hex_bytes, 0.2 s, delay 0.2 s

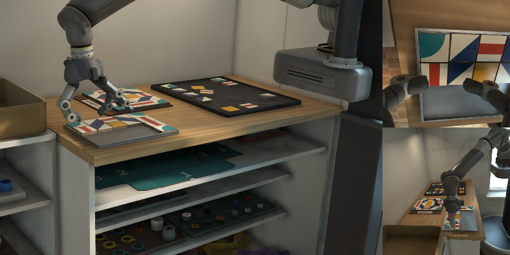R -266 451 1493, 10 99 7, 79 -12 60, 50, tips 0 -38 158, 30 116 164, 0 35 161, -30 113 166. Base. Camera 498, 1 30 95, 100 -4 0

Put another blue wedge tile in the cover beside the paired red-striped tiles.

91EA487D58178017F0AC880080080080080080080080080080080B7F2800800800
